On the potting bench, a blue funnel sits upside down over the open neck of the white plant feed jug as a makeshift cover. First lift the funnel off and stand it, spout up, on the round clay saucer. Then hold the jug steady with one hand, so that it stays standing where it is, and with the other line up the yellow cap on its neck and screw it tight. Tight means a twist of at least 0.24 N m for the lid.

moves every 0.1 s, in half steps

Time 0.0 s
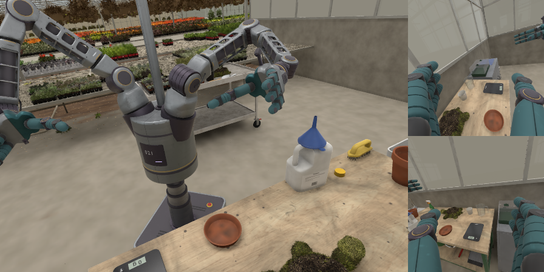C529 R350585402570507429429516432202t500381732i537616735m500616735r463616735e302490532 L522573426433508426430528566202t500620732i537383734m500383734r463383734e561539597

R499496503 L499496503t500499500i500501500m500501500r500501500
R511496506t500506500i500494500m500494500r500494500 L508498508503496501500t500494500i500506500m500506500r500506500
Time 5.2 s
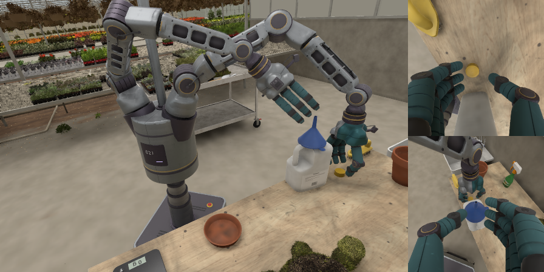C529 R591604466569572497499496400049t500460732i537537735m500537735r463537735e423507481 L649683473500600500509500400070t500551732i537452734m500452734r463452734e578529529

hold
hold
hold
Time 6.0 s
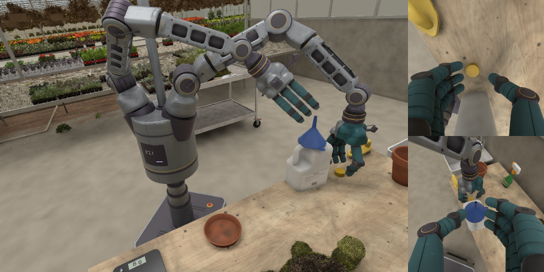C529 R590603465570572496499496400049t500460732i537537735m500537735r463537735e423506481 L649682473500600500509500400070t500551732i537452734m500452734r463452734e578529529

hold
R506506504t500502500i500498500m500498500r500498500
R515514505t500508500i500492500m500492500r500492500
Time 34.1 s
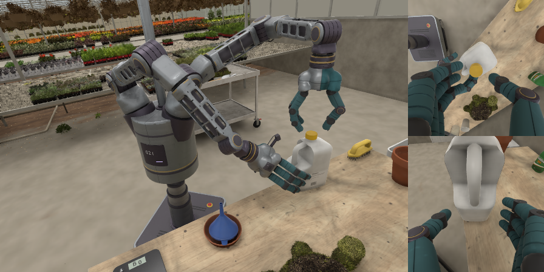C529 R578676458576562519525500403143t500413732i537584734m500584735r463585735e444540473 L603618467500600500592500462081t500552731i537452734m500443735r463452734e572534574

R433466484 L451430527m500503500r500497500e477470523
R436454485 L438438532m500504500e475472528
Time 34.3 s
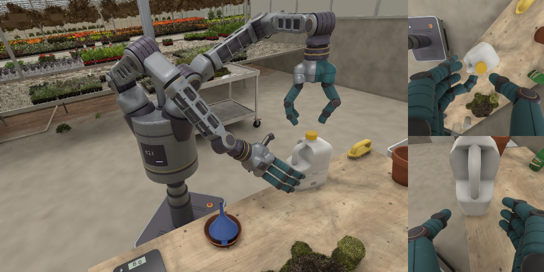C529 R572673456576562519525500403143t500413732i537584734m500584735r463585735e439536471 L598612469501600500592499462080t500552731i537450734m500444735r463450734e569531577

R439442484 L438448532m500505500e477478527
R445434486 L449460528m500505500e483486518
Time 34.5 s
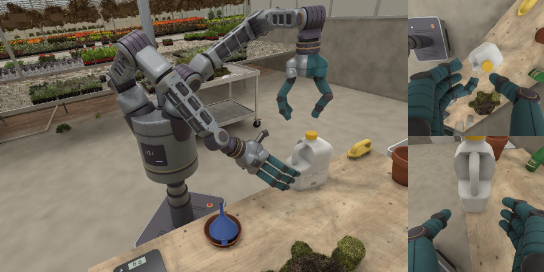C529 R566667454576561519525500403143t500413732i537584734m500584735r463585735e433530470 L591607472502600499592498462078t500552731i537450734m500447735r463450734e565528581

R452434489 L463470522
R464446491 L476480516502500504500
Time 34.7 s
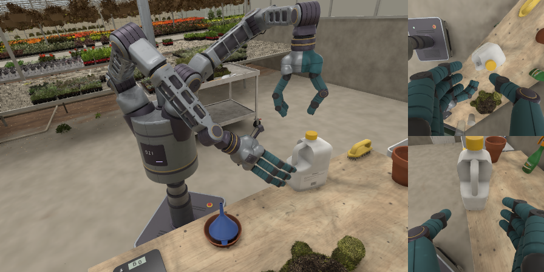C529 R561661453576562519525500403143t500413732i537584734m500584735r463585735e429524472 L588605474501600500592499462075t500552731i537450734m500449735r463450734e564527583

R476462495 L485488511
R484474498
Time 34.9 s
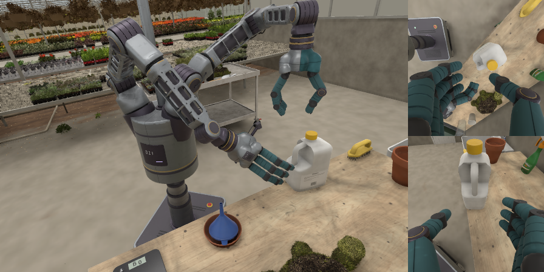C529 R559657452576562520525500403143t500413732i537584734m500584735r463585735e427521473 L587604474501600500592499462075t500552731i537450734m500449735r463450734e563526584

R489480500 L497496503
hold
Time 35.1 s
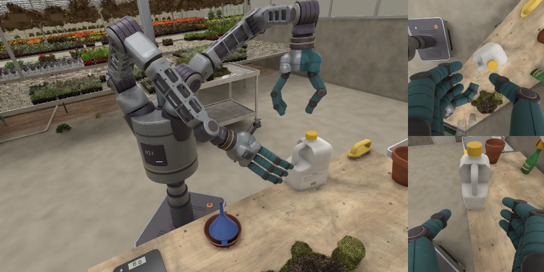C529 R558656452576562520526500403143t500413732i537584734m500584735r463585735e427519473 L587604474500600500592500462075t500552731i537450734m500449735r463450734e563526583

hold
hold
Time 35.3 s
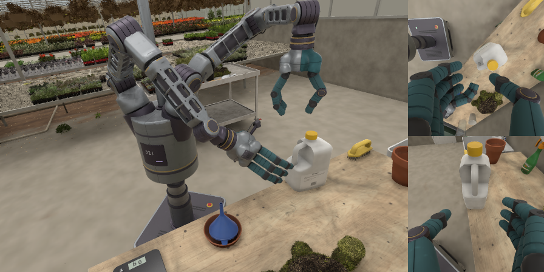C529 R558656452576562521526500403143t500413732i537584734m500584735r463585735e427519473 L587604474500600500592500462075t500552731i537450734m500449735r463450734e563526583

hold
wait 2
R500496504 L499498503
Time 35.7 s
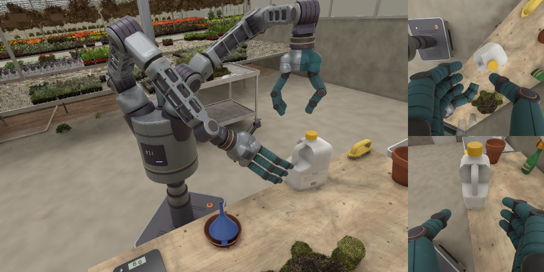C529 R558656452576562521526500403143t500413732i537584734m500584735r463585735e427519473 L587604474500600500592500462075t500552731i537450734m500449735r463450734e563526583

hold
hold
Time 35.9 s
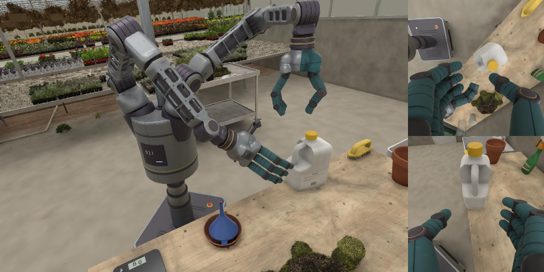C529 R558656452576562521526500403143t500413732i537584734m500584735r463585735e427519473 L587604474500600500592500462075t500552731i537450734m500449735r463450734e563526583

hold
hold
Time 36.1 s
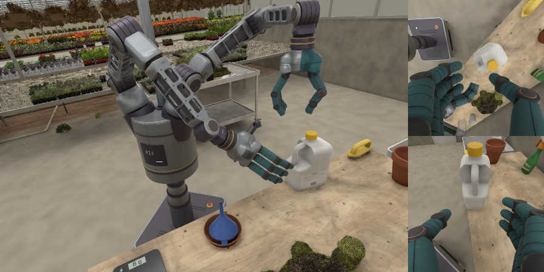C529 R558656452576562521526500403143t500413732i537584734m500584735r463585735e427519473 L587604474500600500592500462075t500552731i537450734m500449735r463450734e563526583

hold
hold
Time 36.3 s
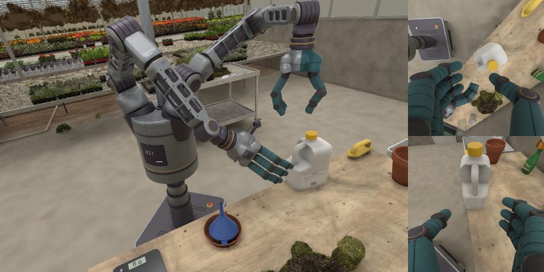C529 R558656452576562521526500403143t500413732i537584734m500584735r463585735e427519473 L587604474500600500592500462075t500552731i537450734m500449735r463450734e563526583

hold
hold
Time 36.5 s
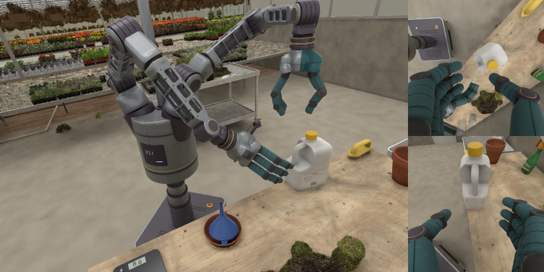C529 R558656452576562521526500403143t500413732i537584734m500584735r463585735e427519473 L587604474500600500592500462075t500552731i537450734m500449735r463450734e563526583

done
